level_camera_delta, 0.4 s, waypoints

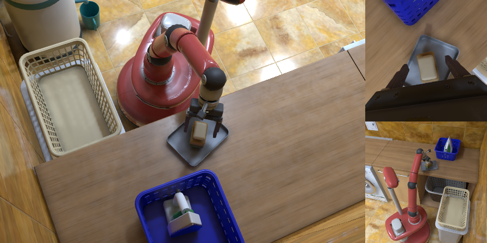R 211 1506 517, -9 86 -50, -99 -1 16, 93. Camera 2496, 9 94 34, 100 -10 0

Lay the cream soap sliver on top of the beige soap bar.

R500470530475500504517
